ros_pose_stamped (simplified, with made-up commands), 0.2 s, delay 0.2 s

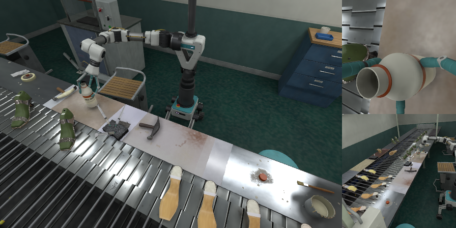R 710 -517 891, 49 -24 -84, -75 37 -54, 68, tips 0 -37 199, 35 24 199, -34 23 199. Base. Camera 1296 341 1631, -63 -25 -73, -39 92 2
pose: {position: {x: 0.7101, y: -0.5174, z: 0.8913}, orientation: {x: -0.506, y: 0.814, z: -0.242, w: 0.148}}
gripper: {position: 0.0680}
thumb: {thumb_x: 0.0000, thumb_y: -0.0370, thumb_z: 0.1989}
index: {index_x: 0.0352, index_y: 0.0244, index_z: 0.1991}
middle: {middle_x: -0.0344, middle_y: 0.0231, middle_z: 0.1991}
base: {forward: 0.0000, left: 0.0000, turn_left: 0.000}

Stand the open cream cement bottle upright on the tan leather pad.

pose: {position: {x: 0.7097, y: -0.5169, z: 0.8814}, orientation: {x: -0.506, y: 0.814, z: -0.242, w: 0.148}}
gripper: {position: 0.0527}
thumb: {thumb_x: -0.0010, thumb_y: -0.0200, thumb_z: 0.1954}
index: {index_x: -0.0037, index_y: 0.0066, index_z: 0.1881}
middle: {middle_x: 0.0056, middle_y: 0.0060, middle_z: 0.1862}
base: {forward: 0.0000, left: -0.0002, turn_left: 0.000}
